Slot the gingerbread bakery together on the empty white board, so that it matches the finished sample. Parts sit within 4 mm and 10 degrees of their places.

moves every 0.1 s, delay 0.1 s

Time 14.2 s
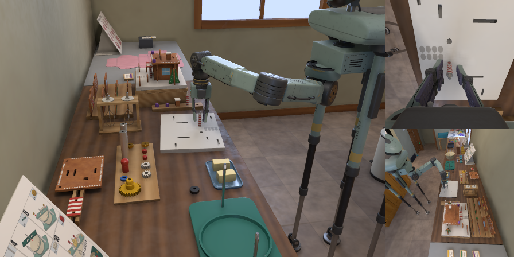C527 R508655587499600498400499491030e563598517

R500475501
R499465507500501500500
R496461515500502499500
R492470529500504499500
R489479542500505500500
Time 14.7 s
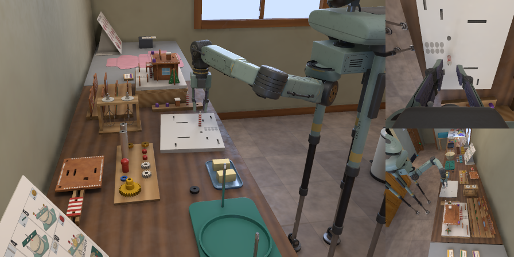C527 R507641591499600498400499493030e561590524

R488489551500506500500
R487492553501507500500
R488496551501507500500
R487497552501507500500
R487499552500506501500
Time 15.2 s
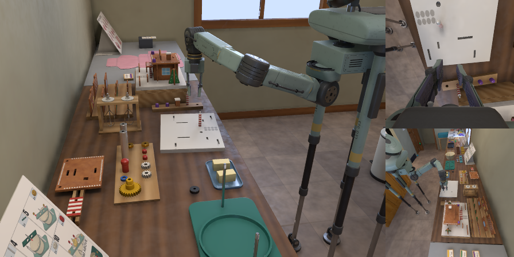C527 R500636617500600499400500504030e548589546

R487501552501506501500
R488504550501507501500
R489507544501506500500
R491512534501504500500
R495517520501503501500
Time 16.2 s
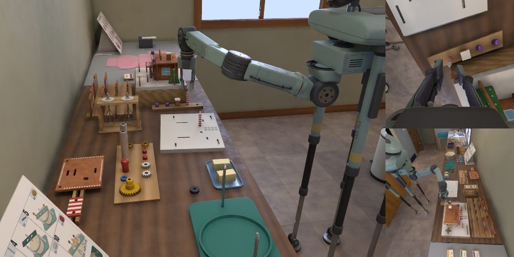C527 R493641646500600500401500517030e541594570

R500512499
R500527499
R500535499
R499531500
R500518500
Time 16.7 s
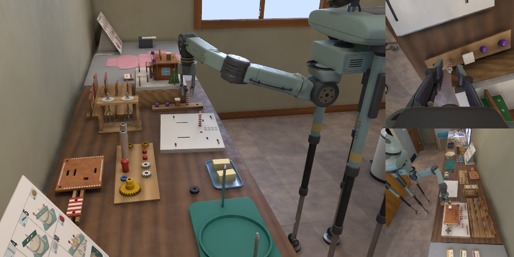C527 R493652646500600500401500517030e540599568

R500507500
hold
R500500500500500500470
hold
hold
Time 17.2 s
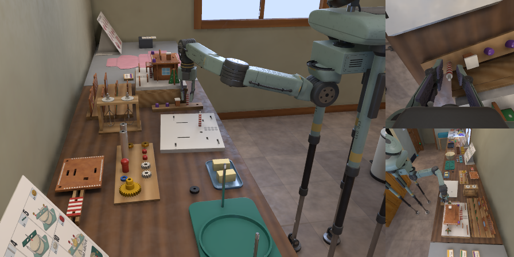C527 R493655646500600500401500517028e539600568

hold
hold
hold
hold
hold
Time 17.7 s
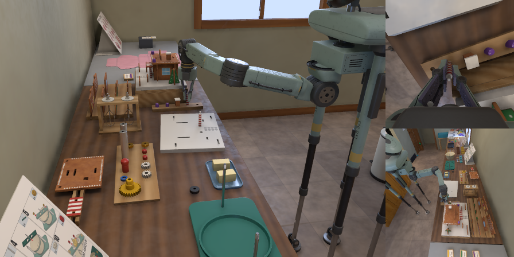C527 R493655646500600500401500517009e539600568

hold
hold
R500485499
R500470497
R503458487500499500500
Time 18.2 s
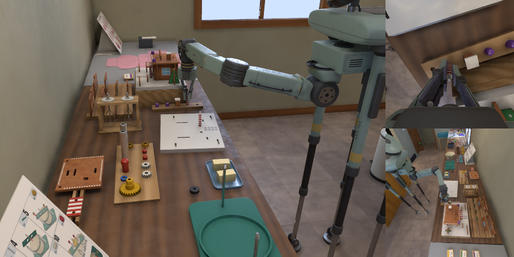C527 R493651645500600500401500517008e540597568

R506458475499497500500
R508463463499496500500
R509468455500495499500
R510474451500495499500
R511478448500495499500
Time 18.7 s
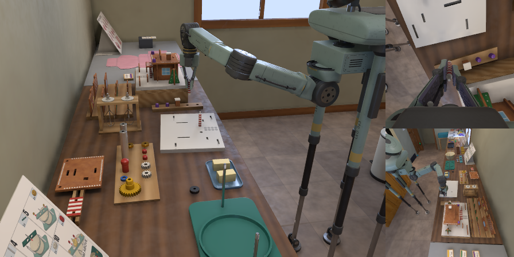C527 R496632629499600500401499511008e547588552

R512483448500495499500
R512487447500494499500
R512492447499494499500
R511497445499494499500
R511504445499494499500
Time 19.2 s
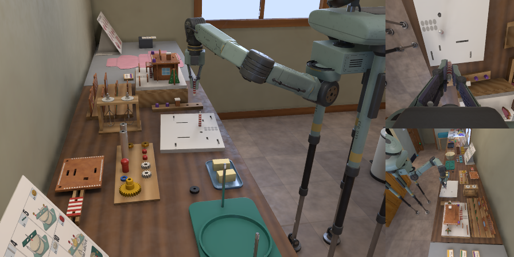C527 R503625602499600500400499501008e558585530

R512511446500495499500
R511522450500495500500
R509531457500496500500
R507539469499497499500
R504542480500498499500
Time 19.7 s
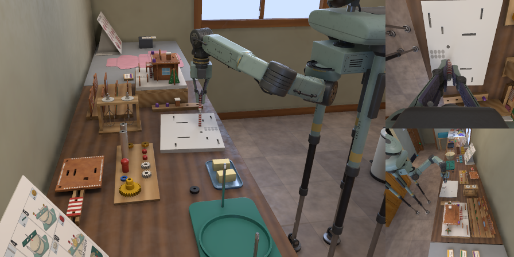C527 R508635577499600500400499493008e571592512

R502539490
R501531496
R501516500
R500506500
hold
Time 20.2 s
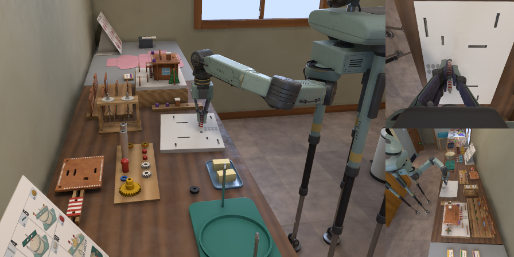C527 R509650573500600500400500491008e572598509

hold
R500501500
R500504500
R499506500
R499506501
R499505501
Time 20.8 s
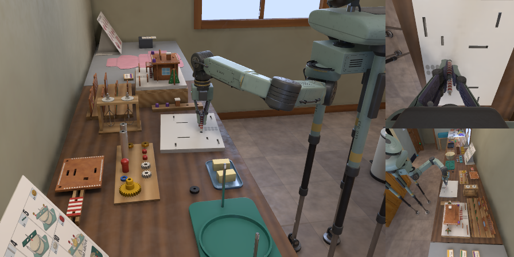C527 R509652573500600500400500491008e572599509

R500506500
R500506500
R500506500
R500506500
hold
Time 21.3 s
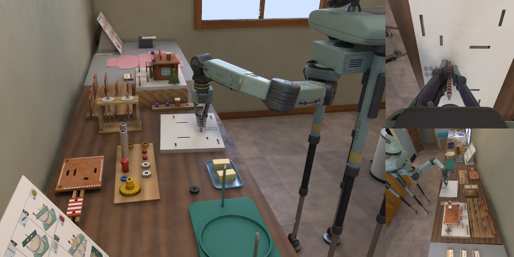C527 R509655573500600500400500491008e572600509

hold
R500501500500500500521
hold
R500500500
hold
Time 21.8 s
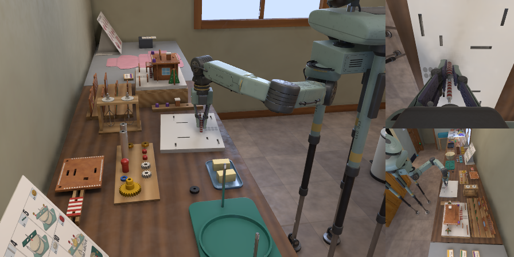C527 R509656573500600500400500491020e572601509

hold
hold
hold
R500492500
R500481500
R500469500
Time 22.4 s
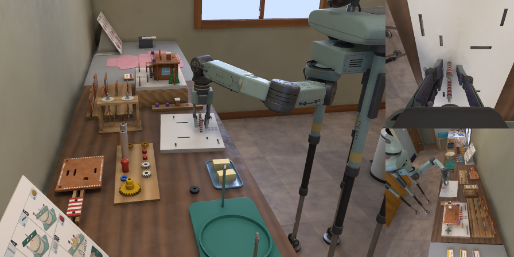C527 R509654573500600500400500491029e572599509

R500461500
R500457500
R500456500
R500457500
R500459500
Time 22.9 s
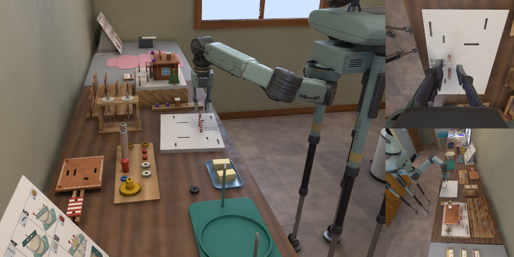C527 R509633573500600500400500492030e573589512

R500472500
R500488500
hold
hold
hold
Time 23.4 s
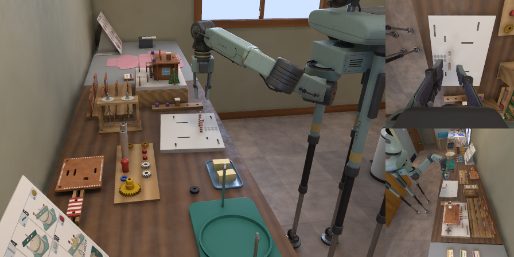C527 R509623573500600500400500492030e573585514

hold
B504500501
B513501503
B526503506
B539505509
B550506512
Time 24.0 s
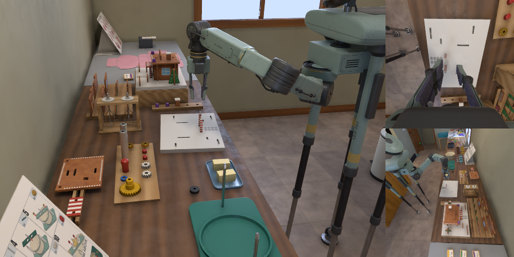C527 R501623567500600500400500490030e566585509

R499501500 B559507514
B563507515
B566508516
B568508516
B566508516
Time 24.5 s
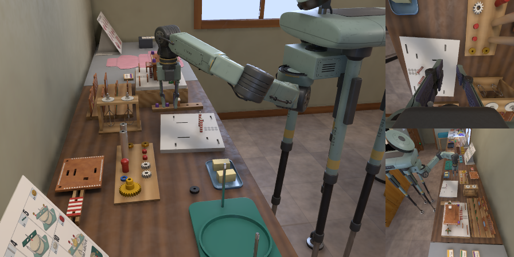C527 R472623545500600500401500485030e540585490

B563508515
B556507513
B547505511
B536504509
B524503506
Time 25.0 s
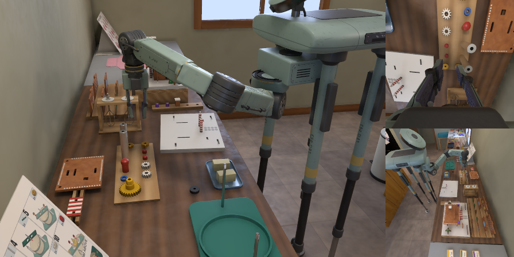C527 R449624525500600500402500480030e519586473

B511501503
hold
hold
hold
hold
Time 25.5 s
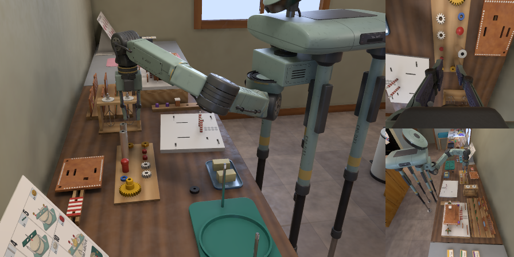C527 R447623523500600500402500480030e518585472

hold
hold
R495497488500500500528
R489495474
R483499461
R480505454
